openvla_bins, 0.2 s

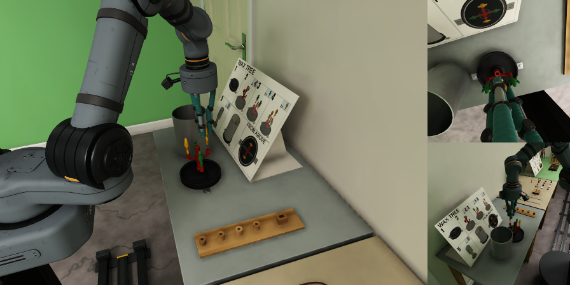R -28 -37 874, 7 84 54, 71 34 -62, 17. Base. Camera 1389, -7 -84 -54

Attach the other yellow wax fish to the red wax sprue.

129 130 130 123 129 127 22 128 128 128
